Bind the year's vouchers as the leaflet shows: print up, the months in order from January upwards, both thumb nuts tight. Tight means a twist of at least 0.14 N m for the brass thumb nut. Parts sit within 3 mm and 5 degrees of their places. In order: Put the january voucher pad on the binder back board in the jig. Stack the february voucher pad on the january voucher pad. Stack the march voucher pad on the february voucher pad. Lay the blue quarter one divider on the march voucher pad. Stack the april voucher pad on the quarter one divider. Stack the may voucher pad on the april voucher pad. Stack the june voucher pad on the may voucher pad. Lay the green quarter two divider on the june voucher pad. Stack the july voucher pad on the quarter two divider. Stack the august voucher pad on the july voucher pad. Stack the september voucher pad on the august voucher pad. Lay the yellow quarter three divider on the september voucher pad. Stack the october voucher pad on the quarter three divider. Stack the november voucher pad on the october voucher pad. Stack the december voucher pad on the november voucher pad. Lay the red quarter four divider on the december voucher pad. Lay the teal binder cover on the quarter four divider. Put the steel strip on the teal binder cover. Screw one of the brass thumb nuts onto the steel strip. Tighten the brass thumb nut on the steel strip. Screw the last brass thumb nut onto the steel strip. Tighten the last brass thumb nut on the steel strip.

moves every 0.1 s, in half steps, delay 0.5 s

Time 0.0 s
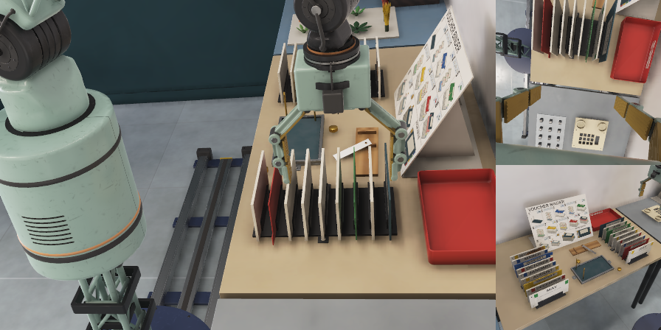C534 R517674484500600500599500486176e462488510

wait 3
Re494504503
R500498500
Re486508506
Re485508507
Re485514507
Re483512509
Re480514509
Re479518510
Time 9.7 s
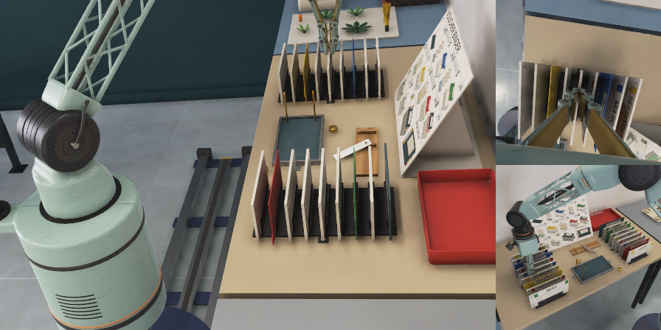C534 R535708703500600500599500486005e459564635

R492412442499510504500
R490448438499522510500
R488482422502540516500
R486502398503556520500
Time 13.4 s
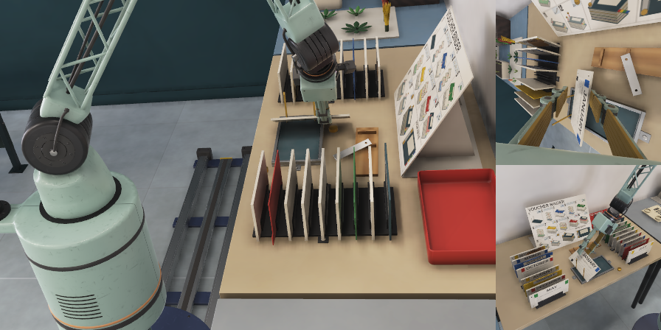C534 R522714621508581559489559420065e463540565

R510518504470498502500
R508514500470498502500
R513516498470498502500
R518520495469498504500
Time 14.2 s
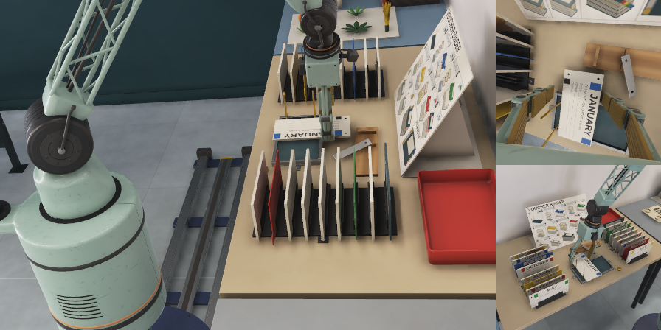C534 R524726626502598521488521403126e463544587

hold
hold
hold
hold
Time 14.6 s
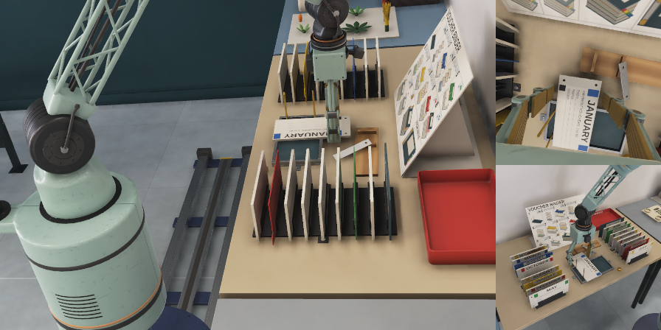C534 R528729625500600503489503401126e466548595

R500500500500500500466
hold
hold
hold
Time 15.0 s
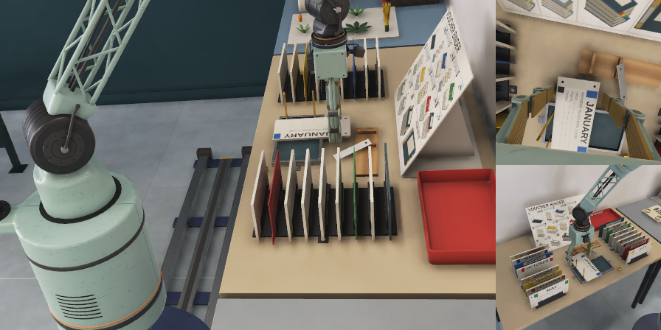C534 R529730625500600500488500401126e466549597

hold
hold
hold
R499484499500498500500
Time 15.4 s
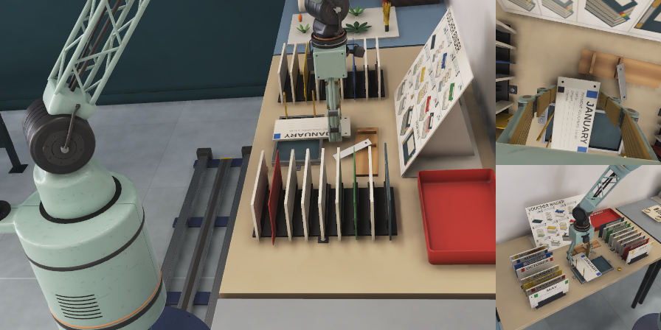C534 R529730625500600500488500401106e466549597

R498460496500494500500
R497424489500486500500
R497400483501480501500
R491398483500470503500
R486416489500462503500
R475450501497448503500
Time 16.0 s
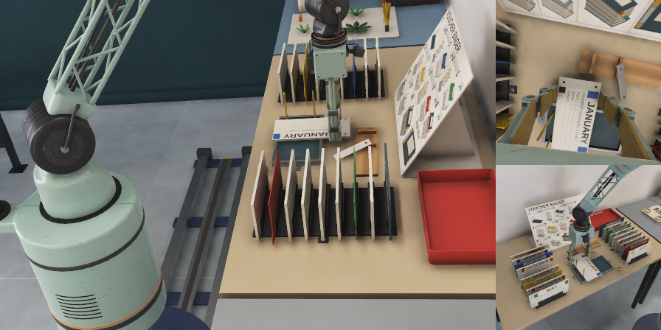C534 R529729625500600500489500401104e465548597

R462480508499434501500
R456498514499426501500
R452502515499424501500
R454502517500422503500
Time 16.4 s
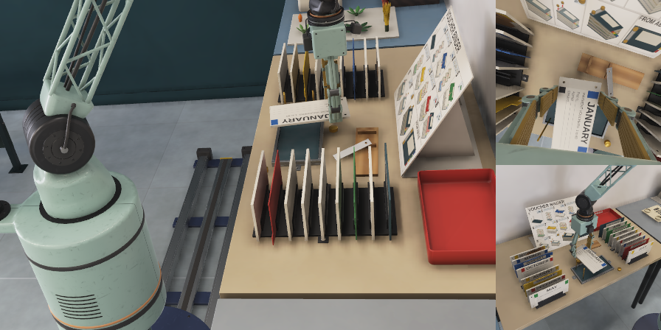C534 R528711622501600501503501400104e454539590

R452502515500422503500
R455502515500424503500
R456502514500430503500
R465502511500442503500
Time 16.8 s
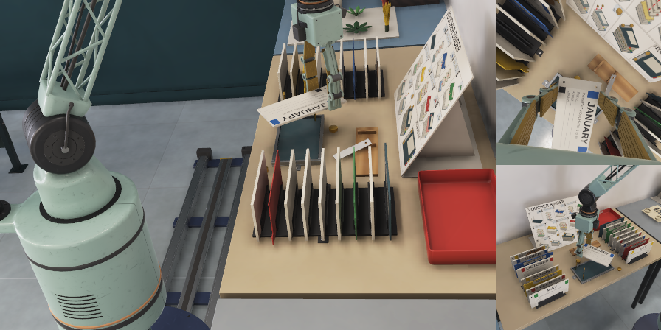C534 R521705623501600500546500411104e446534589

R472500509500456503500
R483500506501472501500
R490500504500482503500
R496500502500490503500
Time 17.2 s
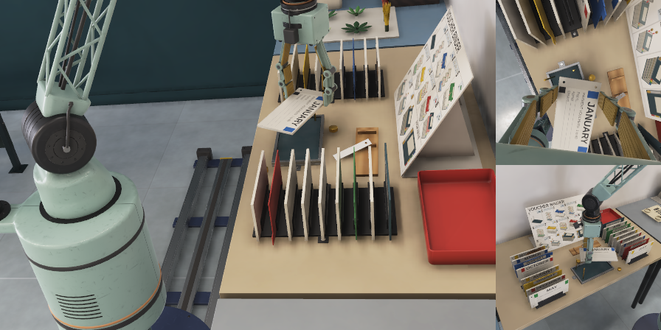C534 R511705626501600500587499450104e441531591

hold
R500498500
hold
hold
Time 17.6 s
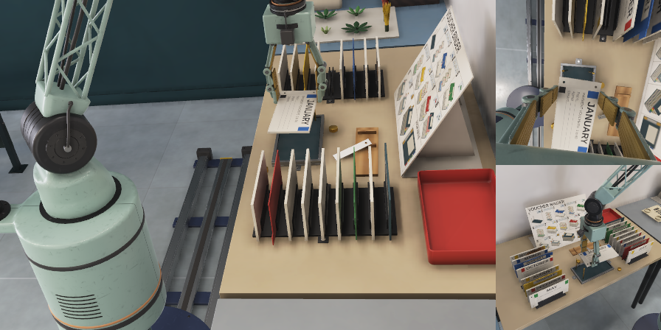C534 R505705628501600500598499482104e438530592

R500500500
hold
hold
hold
